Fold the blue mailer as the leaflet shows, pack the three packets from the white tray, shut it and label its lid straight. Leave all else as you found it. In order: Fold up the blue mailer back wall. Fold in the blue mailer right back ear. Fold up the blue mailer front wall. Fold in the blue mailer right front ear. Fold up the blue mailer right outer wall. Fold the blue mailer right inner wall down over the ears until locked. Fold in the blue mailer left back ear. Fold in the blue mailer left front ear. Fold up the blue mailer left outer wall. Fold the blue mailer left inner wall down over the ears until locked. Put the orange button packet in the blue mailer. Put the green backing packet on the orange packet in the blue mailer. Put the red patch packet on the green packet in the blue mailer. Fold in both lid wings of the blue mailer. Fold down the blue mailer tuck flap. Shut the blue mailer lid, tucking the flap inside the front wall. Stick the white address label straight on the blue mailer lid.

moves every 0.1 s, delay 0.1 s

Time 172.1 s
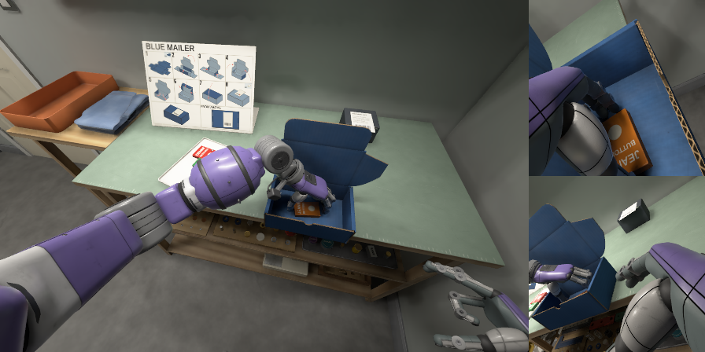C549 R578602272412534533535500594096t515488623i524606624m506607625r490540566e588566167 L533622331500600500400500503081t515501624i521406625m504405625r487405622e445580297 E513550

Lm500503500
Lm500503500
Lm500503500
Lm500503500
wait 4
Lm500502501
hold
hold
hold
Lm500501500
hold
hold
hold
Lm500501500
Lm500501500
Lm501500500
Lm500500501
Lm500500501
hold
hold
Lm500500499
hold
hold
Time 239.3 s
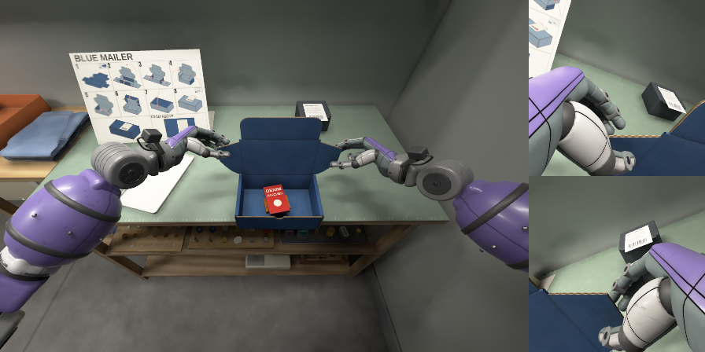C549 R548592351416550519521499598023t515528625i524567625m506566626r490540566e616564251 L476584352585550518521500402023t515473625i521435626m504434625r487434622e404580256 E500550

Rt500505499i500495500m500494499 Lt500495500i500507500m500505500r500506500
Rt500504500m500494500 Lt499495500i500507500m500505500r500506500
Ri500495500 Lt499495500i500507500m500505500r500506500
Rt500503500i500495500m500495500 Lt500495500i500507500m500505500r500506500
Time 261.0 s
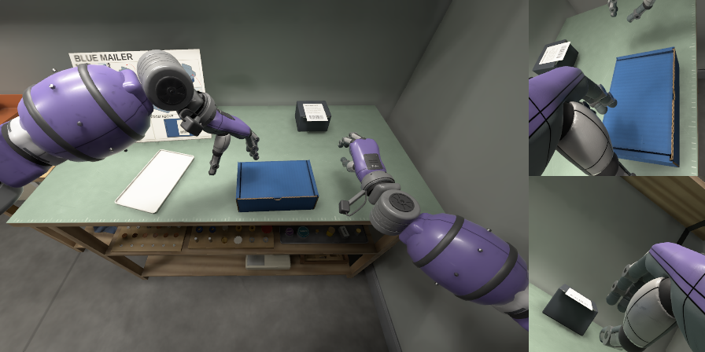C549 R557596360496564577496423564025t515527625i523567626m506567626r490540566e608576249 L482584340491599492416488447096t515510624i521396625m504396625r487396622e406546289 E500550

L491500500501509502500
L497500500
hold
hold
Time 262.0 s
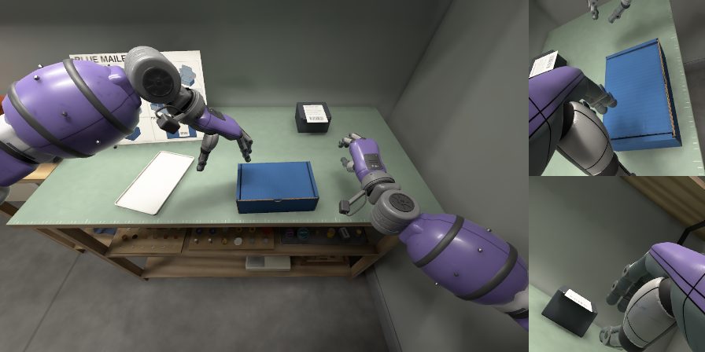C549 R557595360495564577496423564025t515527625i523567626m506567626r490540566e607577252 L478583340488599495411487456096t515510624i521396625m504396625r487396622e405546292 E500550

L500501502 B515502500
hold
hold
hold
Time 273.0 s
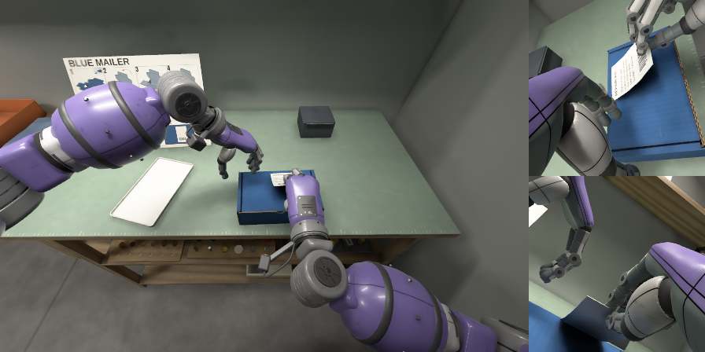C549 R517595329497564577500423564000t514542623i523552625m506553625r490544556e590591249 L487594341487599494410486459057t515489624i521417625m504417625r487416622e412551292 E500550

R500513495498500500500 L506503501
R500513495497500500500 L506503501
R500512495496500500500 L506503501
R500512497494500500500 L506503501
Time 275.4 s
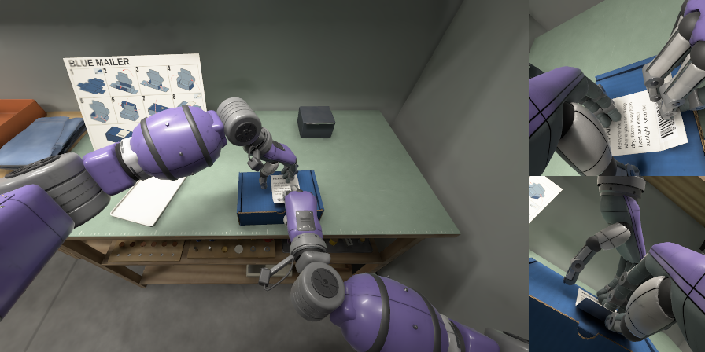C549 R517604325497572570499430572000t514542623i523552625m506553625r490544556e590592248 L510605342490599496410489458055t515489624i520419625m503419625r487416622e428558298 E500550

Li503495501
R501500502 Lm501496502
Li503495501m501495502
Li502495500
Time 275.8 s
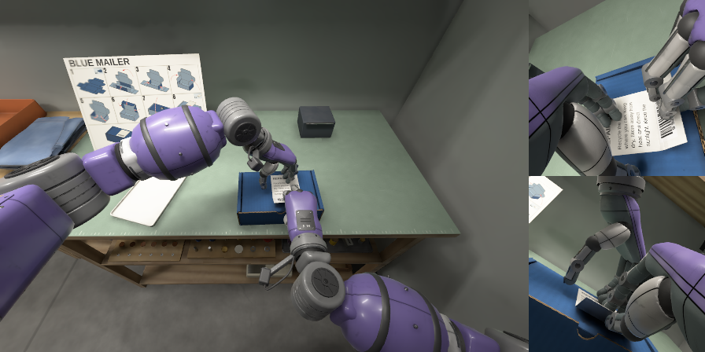C549 R517604326497572570499430572000t514542623i523552625m506553625r490544556e590592248 L510604342490599497410489458056t515489624i521418626m504418625r487416622e428558298 E500550

Li502494500
hold
hold
R501498505t500507498i499496499m500497499 Lm501494501
R501495507t499500500i500499500m500499500
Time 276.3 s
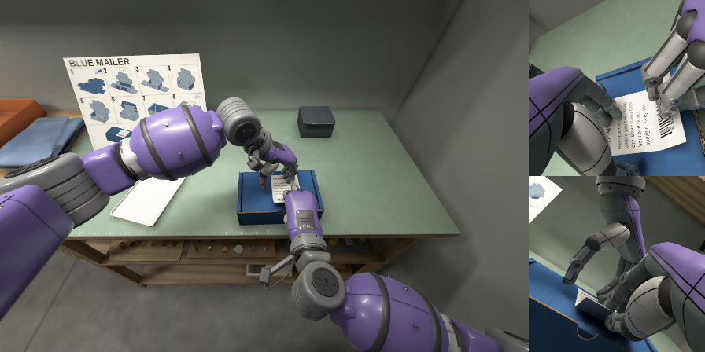C549 R517604326497572570499430572000t514541624i523552625m506553625r490544556e590592248 L510604342490599497410489458056t515489624i522417625m504418625r487416622e428558298 E500550

R501495506t500499500i500501500m500501500
R501498503t500498500i500502500m500502500 Lm501494502
R501499498t500498500i500503500m500503500
R501499495t500497500i500503500m500503500 Li501495500
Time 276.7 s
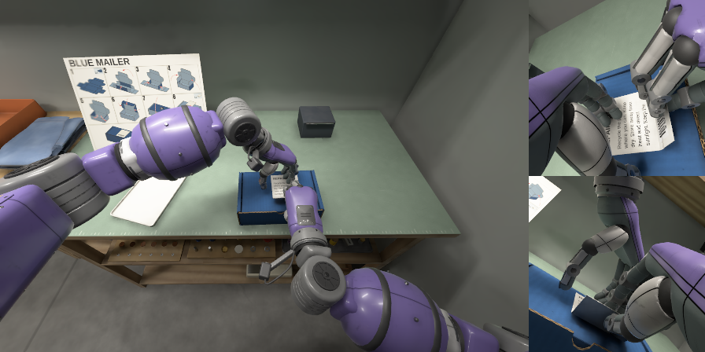C549 R517603327497572569499431572001t515538624i523554625m506555625r490544556e590592249 L510604341490599496410489458057t515489624i522417625m504418625r487416622e428557298 E500550

R501499493t499493500i500508500m500507500r500498504
R501499491t500493499m500507500r500497506 Li500495500m501494502
R500498490t500494499r500497507
R499497490t500496499r500499505 Lm500493502
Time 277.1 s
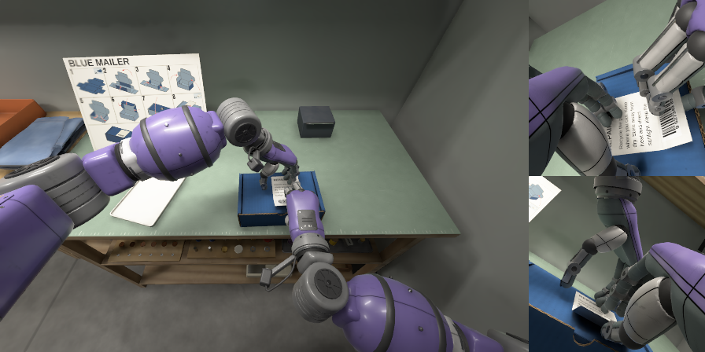C549 R518603324498572570499430572017t515530624i523561625m506562625r490541562e591592247 L510604341490599496410489459057t515489624i522416625m505419625r487416622e428558298 E500550

R499497490i501501500r500500504 Li499497501m500492502
R499498489 Li498497501m499491502
R499498488499500501500t500500499
R499498488 Li498498500
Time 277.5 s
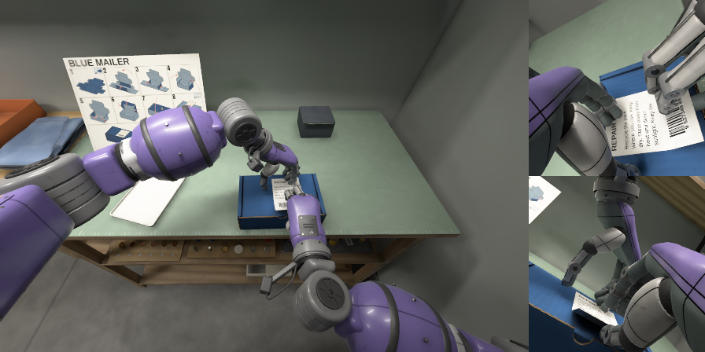C549 R518603321498572570500430572019t515528624i524562625m506563625r490541566e591592245 L510604341490599496409490459058t515489624i522416626m505417625r487416622e428558298 E500550

R499498491t500501500 Lm498492502
R499498495t500501500 Lm498493502
Rt500502501 Li499499500
Li499500500
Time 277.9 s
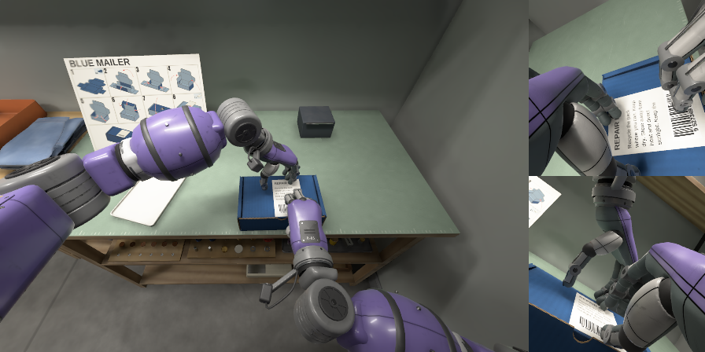C549 R518602319497572569500431572018t515529624i524562625m506563625r490541566e591592244 L510604341490599496409490459059t515489624i521415626m505416625r487416622e428558298 E500550

Rt500502500 Lm498494502
Rt500501500 Li499501500
Lm498494502
R500501502
Li500502500m498494502
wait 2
R504495497t500494500i500507500m500506500 L495508501i500502500m498494502
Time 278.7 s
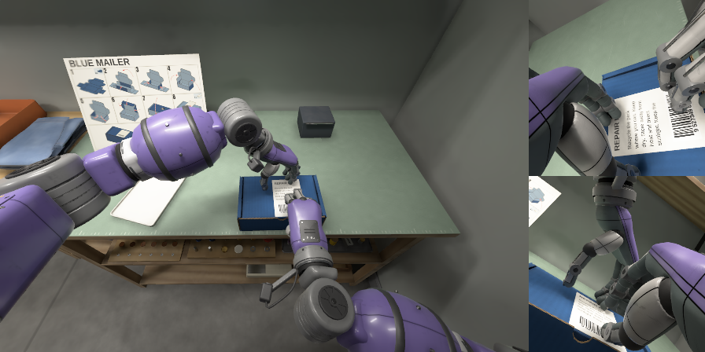C549 R518602319497572569500431572016t515531624i524562625m506563625r490541566e591592244 L511604341490599496409490459058t515489624i521416625m504417625r487416622e428558298 E500550

R510489494t500488500i500512500m500512500e512492499 L495503501i500503500
R519486497501500500500t500484500i500517500m500516500e521485499 L496499501m498495502
R527487503502500499500t500482500i500518500m500518500e527479498 L497496500i500501500
R535489509503500499500t500482500i500517500m500517500e533472498 L499494495i500499500m499499501
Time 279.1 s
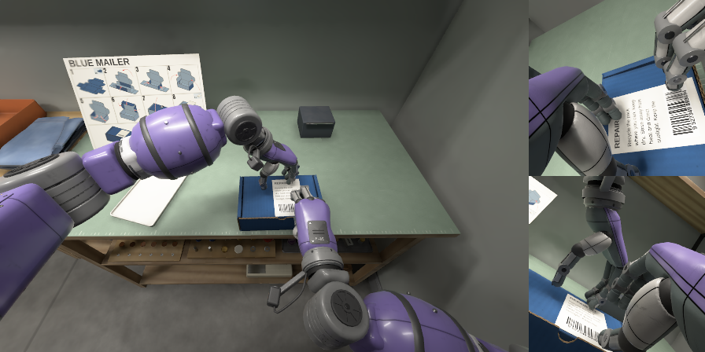C549 R524597317497571570500430571043t515518624i524576625m506576625r490541566e599586243 L510604340488599495410487459059t515489624i521418625m503412627r487416622e428557298 E500550

R541491514504500499500m500512500e536466498 L500493489m501503499
R542492517504500499500e534463498 L501495483m501505498
R541493520503500499500e530463499 L501498479m501505498
R540495525503500500500 L501499477500501500500m501503499
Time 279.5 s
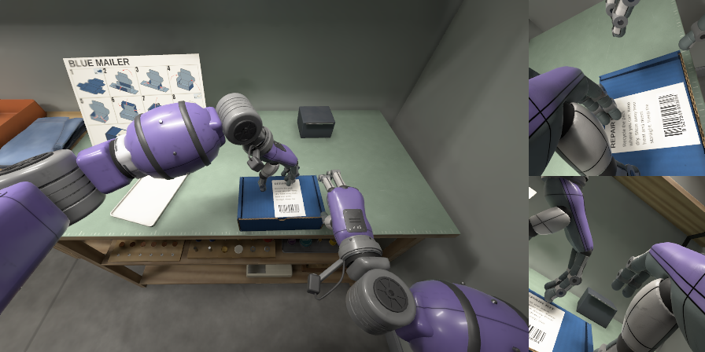C549 R541593324498568574498426568072t515503625i524590625m506590625r490541566e614571242 L510601335487599495410486459058t515489624i521417625m503415626r487416622e426556298 E500550

R538497529503500500500 L501500477
R538497532 L501500477
R535497530502500500500 L501500477
R523498519 L501500477499501500500
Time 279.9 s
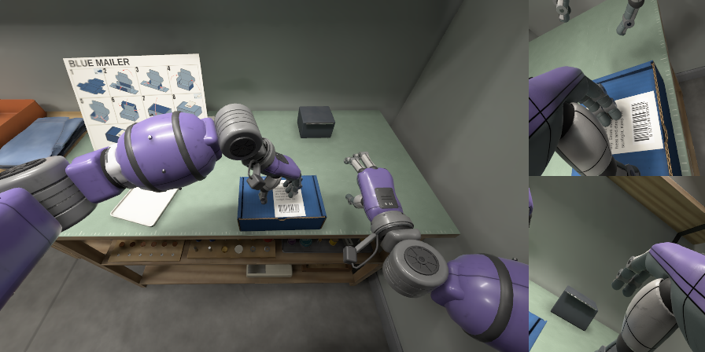C549 R557592337498565576498424565073t515502624i524590625m506591625r490541566e620560243 L510601325487599495410486459057t515489624i521417625m504417625r487416622e423558296 E500550

R508500506 L501501479
L501506486
L501510493
L501512497
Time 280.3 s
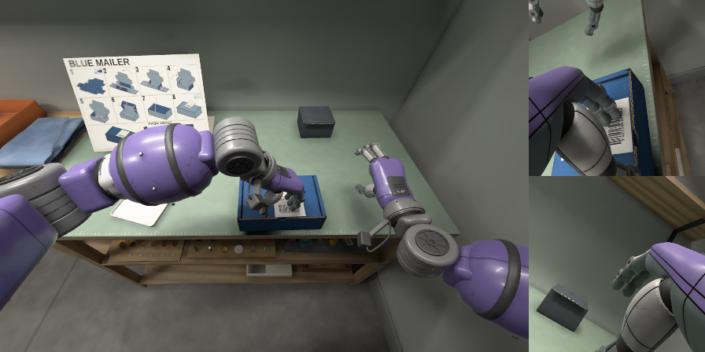C549 R561591340498564577498423564073t515503624i524590625m506591625r490541566e621559243 L511602318487599494409486460057t515489624i521417625m504417625r487416622e422560294 E500550

L500512500
L499507506
L499503512
L499503517
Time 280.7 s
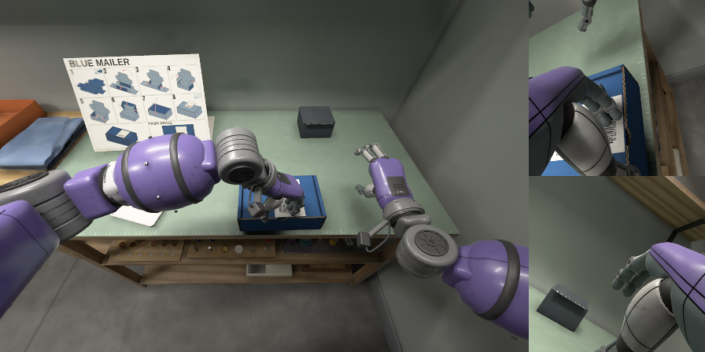C549 R561591340498564577498423564073t515503624i524590625m506591625r490541566e621559243 L511605319488599494409487460056t515489624i521418625m504418625r487416622e423561294 E500550

L499503517i500498500m500498501
R500500501 L498503517i500497500
L498501516m499497501
L498495512i500497500m499496501
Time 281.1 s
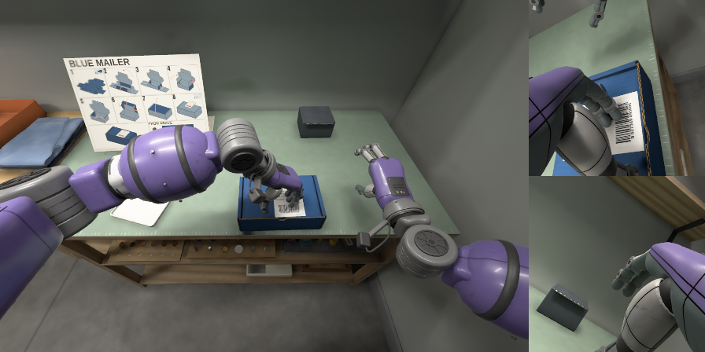C549 R561591340498564577498423564073t515503624i524590625m506591625r490541566e621559243 L511605325488599495409487461056t515489624i521418625m505419625r487416622e424560295 E500550

L499487506m499496501e500489506
L498479503m500499500
L494477502i500501500m500501500
L481476501
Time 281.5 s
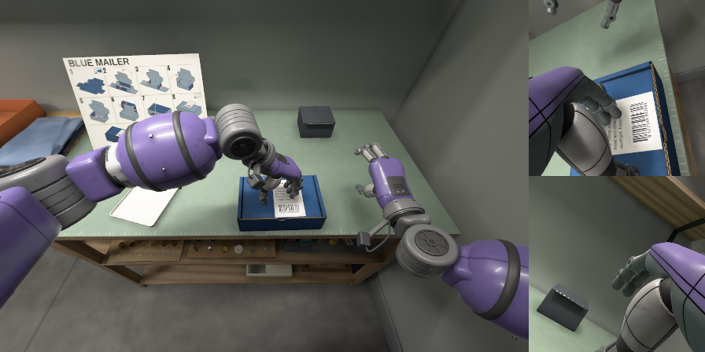C549 R561591340498564577498423564073t515503624i524590625m506591625r490541566e621559243 L510599327487599494409486460058t515489624i521416625m504416626r487416622e423555297 E500550

L467477500
L458477500
L457478499
L457478499
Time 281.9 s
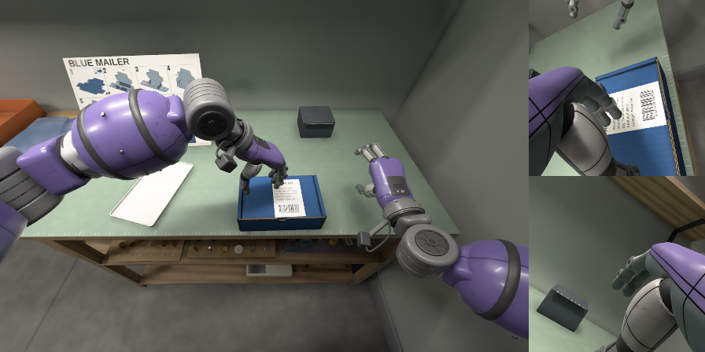C549 R561591340498564577498423564073t515503624i524590625m506591625r490541566e621559243 L496589327488599495409487460057t515489624i521417625m504417626r487416622e410550291 E500550

L457479499
L457479500
L460481500
L475488499
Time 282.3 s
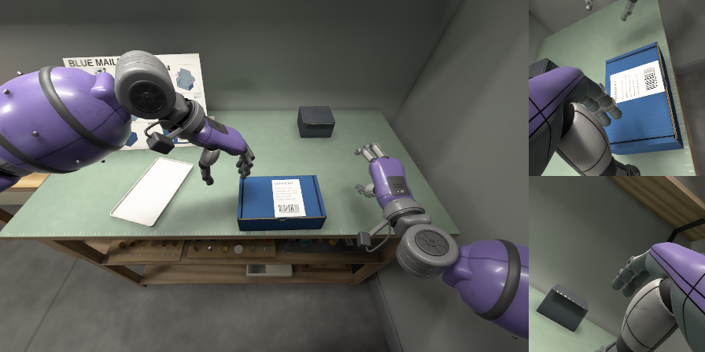C549 R561591340498564577498423564073t515503624i524590625m506591625r490541566e621559243 L477579327488599495409487460057t515489624i521417625m504417626r487416622e398544282 E500550

hold
hold
hold
hold
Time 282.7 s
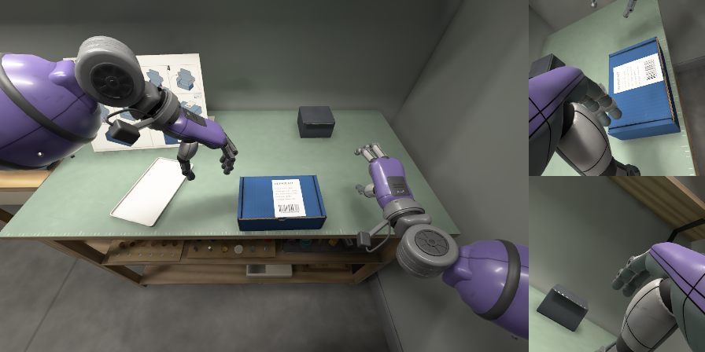C549 R561591340498564577498423564073t515503624i524590625m506591625r490541566e621559243 L473577326488599494409486460057t515489624i521417625m504417626r487416622e397543281 E500550

hold
R500500499
R500500499
R500500499
hold
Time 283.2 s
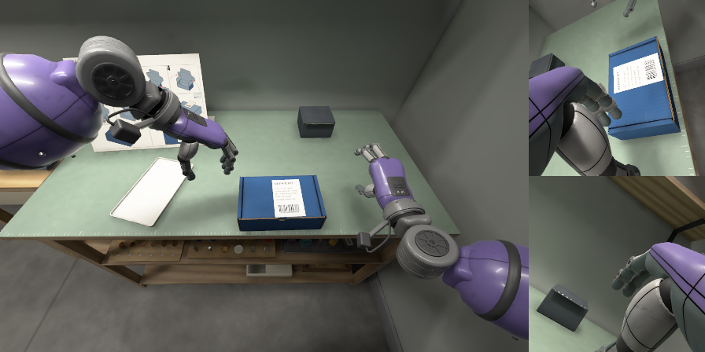C549 R561591340498564577498423564073t515503624i524590625m506591625r490541566e621559243 L473577327487599494409486460057t515489624i521417625m504417626r487416622e397543281 E500550

hold
hold
hold
hold
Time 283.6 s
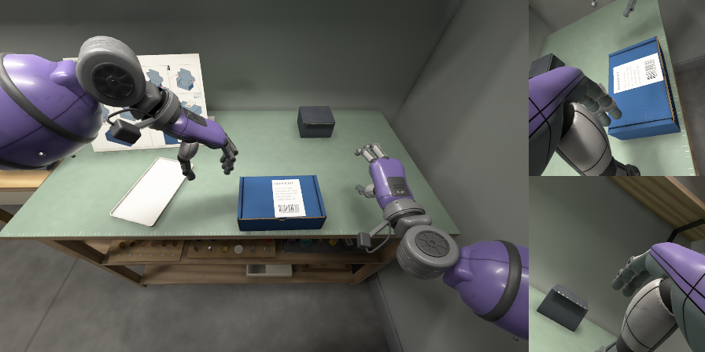C549 R561591339498564577498423564073t515503624i524590625m506591625r490541566e621559243 L473577327487599494409486460057t515489624i521417625m504417626r487416622e397543281 E500550

hold
hold
hold
hold
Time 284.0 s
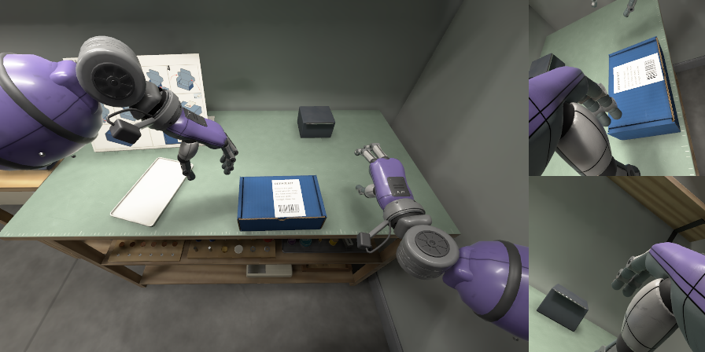C549 R561591339498564577498423564073t515503624i524590625m506591625r490541566e621559243 L473577327487599494409486460057t515489624i521417625m504417626r487416622e397543281 E500550

done
